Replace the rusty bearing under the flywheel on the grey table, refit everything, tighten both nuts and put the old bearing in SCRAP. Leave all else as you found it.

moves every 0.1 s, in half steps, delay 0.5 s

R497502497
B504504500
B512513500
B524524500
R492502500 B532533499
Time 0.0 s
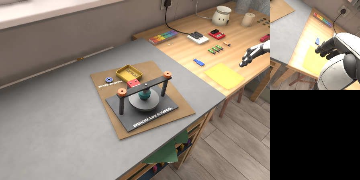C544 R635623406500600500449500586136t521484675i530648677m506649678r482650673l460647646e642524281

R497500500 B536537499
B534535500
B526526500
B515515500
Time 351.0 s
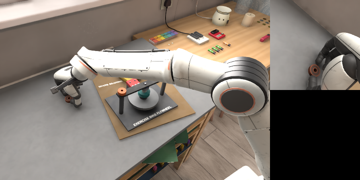C544 R444660392500600500430500571018t524539654i524596656m508561605r486558594l469556584e560569324

Rt500501499i500498499m500501499r500500499
Rt501504498i501495498m501500496r500500496l501500497
Rt501508497i501492497m501500495l501501496
Rm500500495r500500496
Rt500508498i501492498m500500495r500500496l501501496
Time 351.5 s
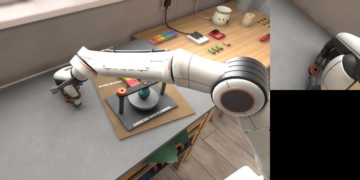C544 R444660392500600500430500571014t524541655i524592656m508561605r486558594l469556584e560569324

Rm500500496r500500496
R500500497t501508498m500500496r500501496l501501497
R500488497i501492497m500500496r500501496l500501497
R501472499
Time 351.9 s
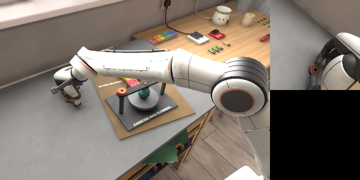C544 R444660392500600500430500571013t524542654i525590655m509562600r486558590l470557581e560569324

R510452504500504500500m500500496r499501496l500501497
R523444513500508500500
R548456527500516500500t501509497m500501497r499501497l500501497
R571474543501526499500
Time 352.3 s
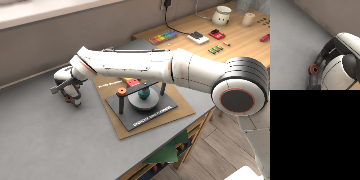C544 R444659392500600500430500571012t524542654i525589656m509562594r486558585l470558577e561568324

R585486553501532499500m500502499r500502498
R589488557500532500500
R593488558499534499500
R593488558500534497500
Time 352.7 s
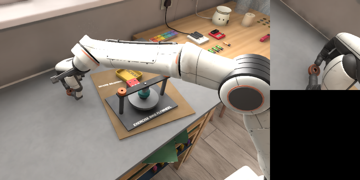C544 R450648395500600500435500576013t524542655i525589656m509562590r486559581l469559574e565564323

R591492558501534496500
R593494558501534496500
R595496559500534497500
R590500558501532499500
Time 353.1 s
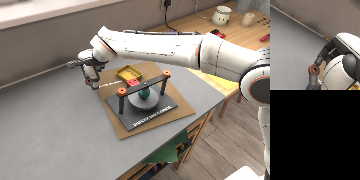C544 R469645408499600499455500589013t524542655i525589656m509564589r486561579l469559572e574559323

R582510550503530497500
R564520539501526496500
R539526525
R517530511501504499500
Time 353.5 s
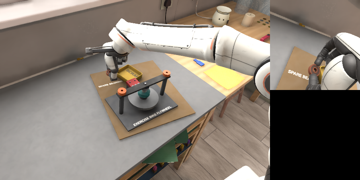C544 R489643421499600499479501598013t524542655i525589656m509564589r486561579l469559572e581556324

R506520500501502499500
hold
hold
hold
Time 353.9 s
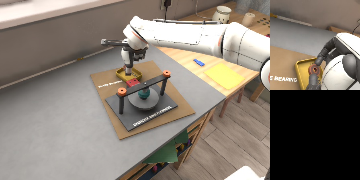C544 R503646430499600499496501600013t524542655i525589656m509564589r486561579l469559572e583556326

hold
R499506499
R499510501
R500512500
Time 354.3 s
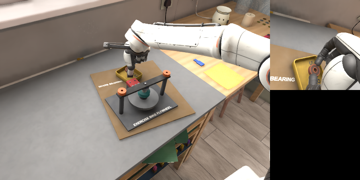C544 R504649431500600500497500600013t524542655i525589656m509564589r486561579l469559572e583556327

R501510499
R500510497
R500512497
R498512496
R498510496
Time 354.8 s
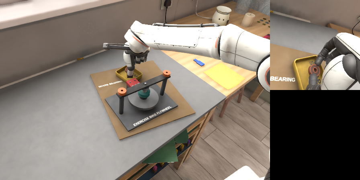C544 R504650431500600500497500600013t524542655i525589656m509564589r486561579l469559572e582557327

R500510497
R500512497
R500512497
R500510497
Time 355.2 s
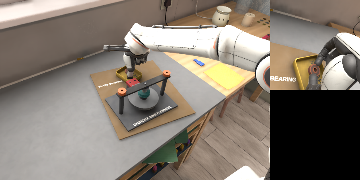C544 R504652432500600500497500600013t524542655i525589656m509564589r486561579l469559572e582557328

R500500497
hold
hold
hold
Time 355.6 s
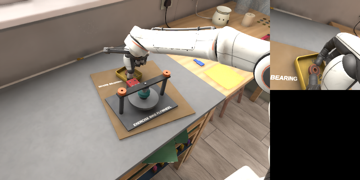C544 R504654431500600500497500600013t524542655i525589656m509564589r486561579l469559572e582557328

hold
hold
Rt501506498i501495498
R500502497500498500500t500501500i500499500
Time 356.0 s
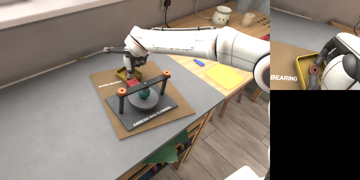C544 R504654432500600499497501600013t524542655i525589656m509564589r486561579l469559572e582557328

Rt500499500i500501500
R500502497501498499500t500498500i500501500
Rt500498500i500502500
R498500496501498501500t500497500i500503500
R500490497t499493500i499508500m500499504r500499502l500499502
R501474496500500500500t499491500i499508500m500498509r500495505l501496504
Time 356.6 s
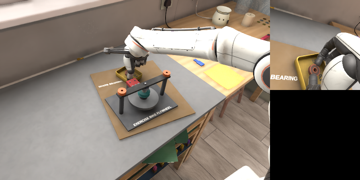C544 R504654432500600499496501600015t524541655i525590657m509564589r486561579l469559572e582557328

R500446494500502500500t499495500i499505500m500497511r500498508l500499506
R498424490500504500500t500499500m500499510r500499505l501499504
R498412479m500500507r500500504l500501505
R495408463t500501500r500500503l501498506
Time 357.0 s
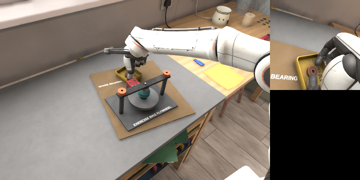C544 R504654432500600500495500600020t524538655i524594656m509564590r486560580l469559572e582557328

R495410455m500501502r500500503
R495412449r500500503l501499504
R495418449r500500503
R495428455r500500503
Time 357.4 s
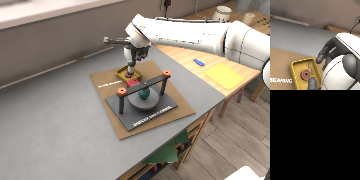C544 R504638430500600500497500600026t523533655i523599656m509561603r486557587l469557579e585555324

R497450468
R498470479
R497488489r500500501
hold
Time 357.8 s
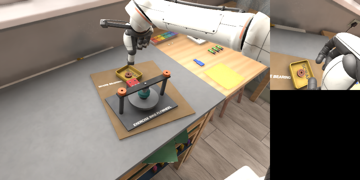C544 R503619420499600501497499600026t523533655i523599656m509562605r486557591l470555584e589551318

hold
hold
hold
hold
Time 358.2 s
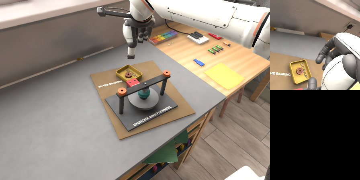C544 R503611416500600500497500600026t523533655i523599656m509562605r486557593l470556585e591550316

hold
hold
hold
hold
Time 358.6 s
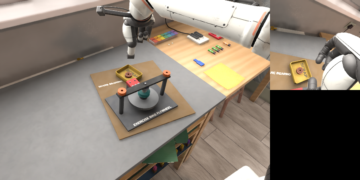C544 R503611416500600500497500600026t523533655i523599656m509562605r486557594l470556585e590551316

hold
hold
hold
hold
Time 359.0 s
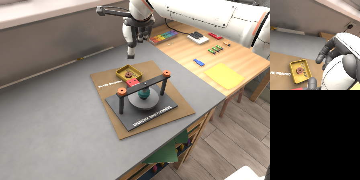C544 R503611416500600500497500600026t523533655i523599656m509562605r486557594l470556585e590551316

hold
hold
hold
hold
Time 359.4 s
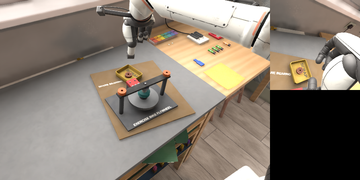C544 R503611416500600500497500600026t523533655i523599656m509562605r486557594l470556585e590551316

done
